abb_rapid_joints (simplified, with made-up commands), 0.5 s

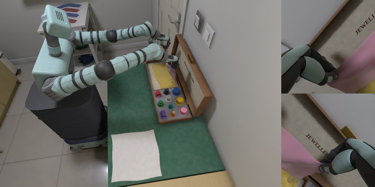R joints 128 37 -116 56 -102 47 -137, 789 -106 179, 22 0 -98, 98 0 22, 0, tips 12 31 105, 18 41 105, 4 41 106. L joints 95 25 -31 54 53 -87 59, 789 94 178, 22 0 -98, -98 1 -22, 0, tips 12 -27 104, 17 -37 104, 4 -39 105. Torso joints 126. Base. Camera 536 -803 883, 2 60 -80, 99 -13 -7
T_ROB_R: MoveAbsJ [127.5,37.3,-115.7,55.6,-102.2,47.4,-136.5], v10, fine, tool0;
T_ROB_R: g_MoveTo 0.0;
T_ROB_R: Set_thumb [12.2,30.7,105.5];
T_ROB_R: Set_index [18.0,40.8,105.1];
T_ROB_R: Set_middle [4.0,40.6,106.4];
T_ROB_L: MoveAbsJ [95.1,25.3,-31.1,53.9,53.1,-86.9,59.1], v10, fine, tool0;
T_ROB_L: g_MoveTo 0.0;
T_ROB_L: Set_thumb [11.9,-26.6,104.2];
T_ROB_L: Set_index [17.1,-37.3,103.8];
T_ROB_L: Set_middle [4.2,-39.2,105.4];
Set_torso [125.7];
Set_base [0.0,0.0,0.0];

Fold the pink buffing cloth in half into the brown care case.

T_ROB_R: MoveAbsJ [127.2,38.0,-117.0,59.2,-105.2,45.7,-131.3], v40, fine, tool0;
T_ROB_R: Set_thumb [14.1,46.6,100.3];
T_ROB_R: Set_index [16.7,31.7,101.4];
T_ROB_R: Set_middle [4.1,35.8,103.8];
T_ROB_L: MoveAbsJ [91.0,26.2,-32.9,58.4,47.5,-81.5,60.9], v40, fine, tool0;
T_ROB_L: Set_thumb [14.2,-40.8,100.0];
T_ROB_L: Set_index [16.5,-30.3,100.2];
T_ROB_L: Set_middle [4.2,-35.1,103.3];
